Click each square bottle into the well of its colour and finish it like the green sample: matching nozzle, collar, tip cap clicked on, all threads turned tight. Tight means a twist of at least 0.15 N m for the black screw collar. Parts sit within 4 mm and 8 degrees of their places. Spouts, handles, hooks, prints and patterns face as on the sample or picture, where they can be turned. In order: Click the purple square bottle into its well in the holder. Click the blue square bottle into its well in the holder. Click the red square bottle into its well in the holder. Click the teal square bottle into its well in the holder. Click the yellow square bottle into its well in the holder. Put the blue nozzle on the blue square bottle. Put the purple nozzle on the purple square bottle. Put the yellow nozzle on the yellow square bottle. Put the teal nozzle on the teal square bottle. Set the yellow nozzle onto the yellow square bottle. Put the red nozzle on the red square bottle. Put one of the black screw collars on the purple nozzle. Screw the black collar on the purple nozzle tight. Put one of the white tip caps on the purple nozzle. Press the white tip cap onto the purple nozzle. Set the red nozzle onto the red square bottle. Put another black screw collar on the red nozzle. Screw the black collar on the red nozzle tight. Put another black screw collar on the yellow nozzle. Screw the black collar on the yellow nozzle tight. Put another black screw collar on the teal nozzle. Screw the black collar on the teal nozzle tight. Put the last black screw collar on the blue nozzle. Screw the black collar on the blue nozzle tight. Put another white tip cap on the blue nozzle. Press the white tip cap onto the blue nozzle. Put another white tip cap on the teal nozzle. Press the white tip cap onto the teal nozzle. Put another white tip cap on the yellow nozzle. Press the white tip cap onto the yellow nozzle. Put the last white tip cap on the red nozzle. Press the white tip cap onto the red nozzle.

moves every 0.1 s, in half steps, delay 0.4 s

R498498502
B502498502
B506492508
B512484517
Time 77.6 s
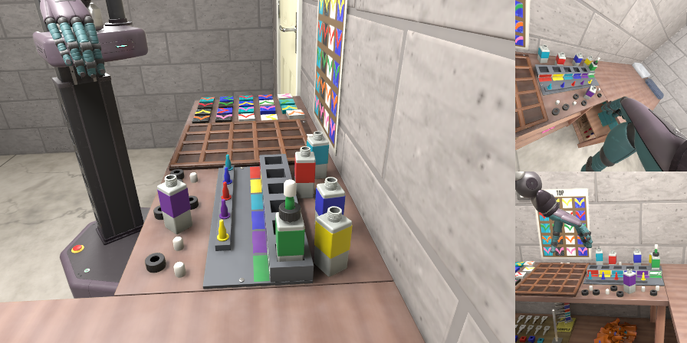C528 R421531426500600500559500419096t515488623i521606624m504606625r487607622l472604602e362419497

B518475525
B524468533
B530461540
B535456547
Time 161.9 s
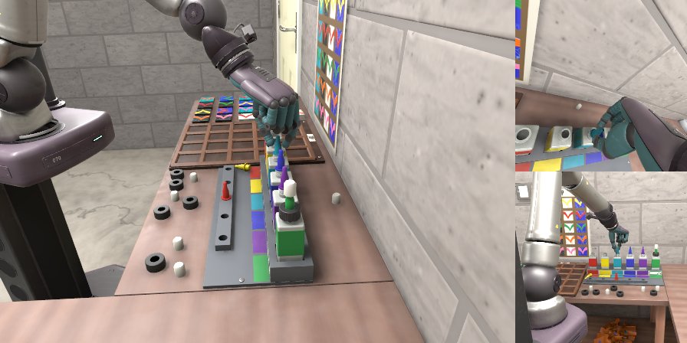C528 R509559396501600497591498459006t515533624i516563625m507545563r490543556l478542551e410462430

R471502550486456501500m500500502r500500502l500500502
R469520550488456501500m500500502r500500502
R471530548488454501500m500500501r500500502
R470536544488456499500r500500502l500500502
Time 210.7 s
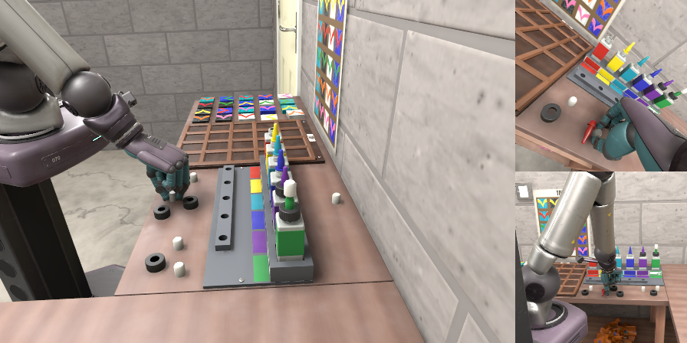C528 R458590400500600499600500497004t515532624i516557625m506544568r490539560l479539554e382465394

R581422449
R587424445m500501498r499501499l500501499
R589424443
R591426443
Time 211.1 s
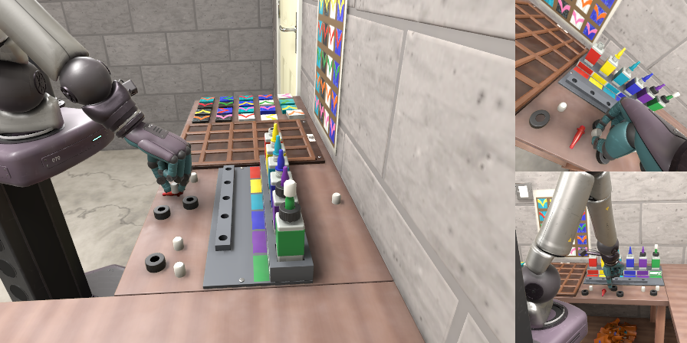C528 R462582397500600499600500497004t515532624i516557625m506544565r490540558l479540552e379462399

R591428441t502512497r500502499l500501500
R591432441
R593436441
R595440439
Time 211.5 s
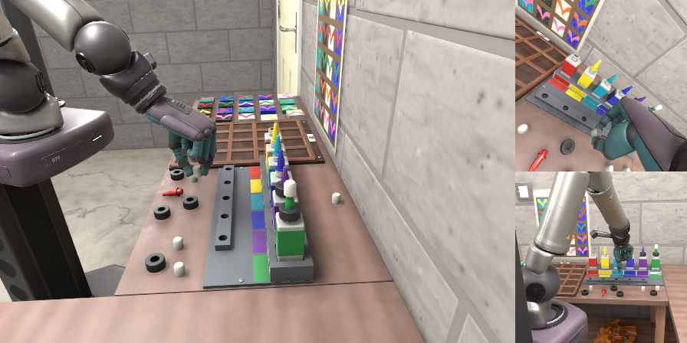C528 R476569388500600499600500497004t515532624i516557625m506545563r490541556l478541551e383461402

R595448439
R591460441t501510497i501491497
R572486454t501511497i501490497
R548510469t501510497i501491497
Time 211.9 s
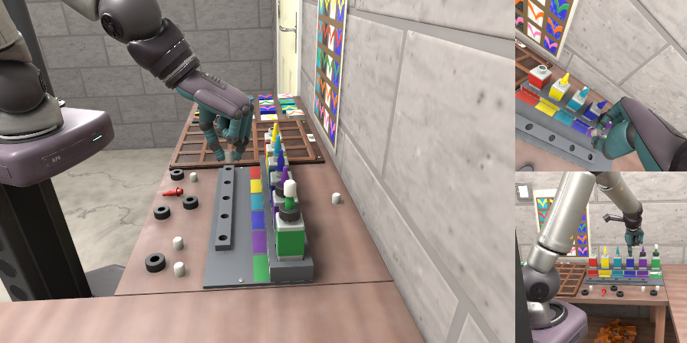C528 R492558378500600499600500497004t515532624i516557625m506545563r490543556l478542551e391464399

R523518485t501509497
Rt501505499i501495499m500499501r500500501
Rm500499502r500499502l501499502
Rm500499503r500499503
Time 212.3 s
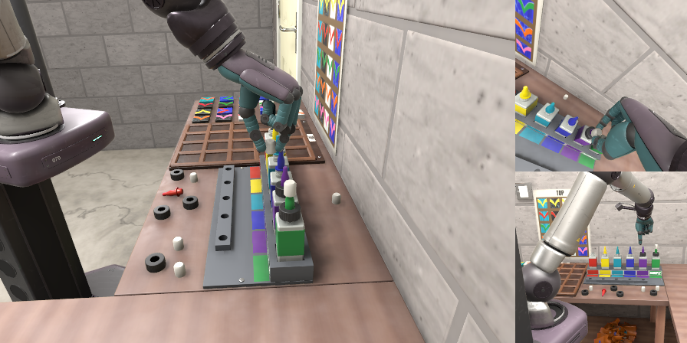C528 R508551368500600500600500497004t515532624i516557626m506545563r490543556l478542551e402470393

Rt500505499i501494498
R498500500
R498504498500500498500
R498510496
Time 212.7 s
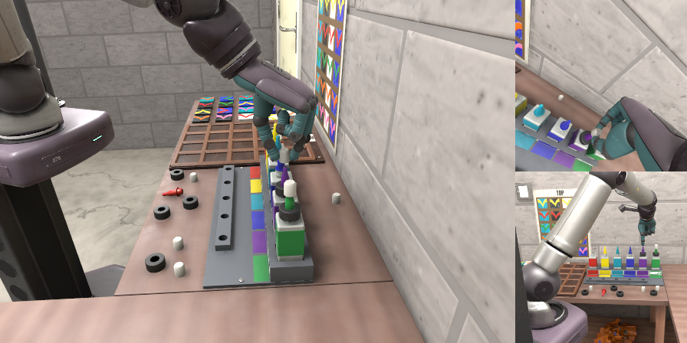C528 R511553366500600499600500497005t516531624i516558626m506544564r490543557l478542551e405473391

R498512496500500498500
R498512498
R498512500
R498514500
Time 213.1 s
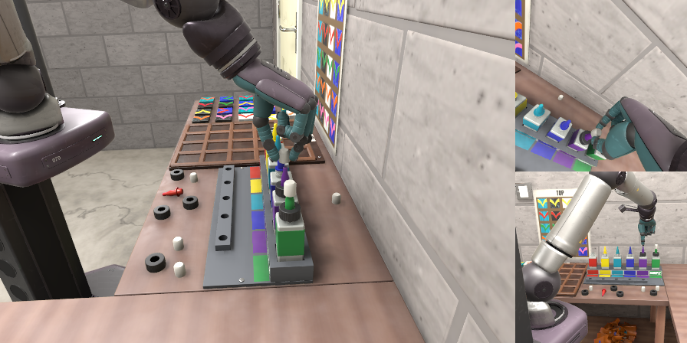C528 R511553365500600499600500497005t515531624i516557626m506544566r490542559l479541553e405473391

hold
hold
hold
hold
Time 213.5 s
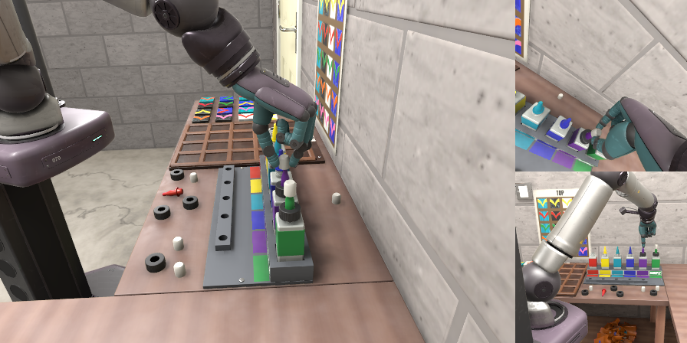C528 R511555365501600499600499497004t515531624i516557626m506544566r490542559l479541553e405473390

hold
Ri500495499
R498498500500498500500t500501500i500498500
Rt500499500i500501500
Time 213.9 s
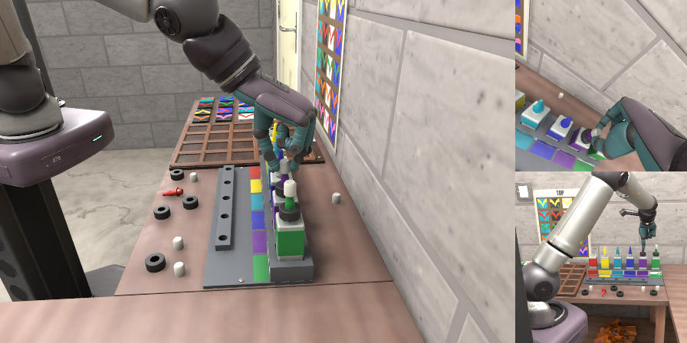C528 R511557365501600499600499497004t515531624i516558626m506544566r490542559l479541553e405474389

R498496500500500500500t500496500i500503499
R498486500t500495500i500505499
R500476502t500494500i499510499m500500502r500500502l500499502
R506468502504502500500t500498500i499507500m500501504r500500503
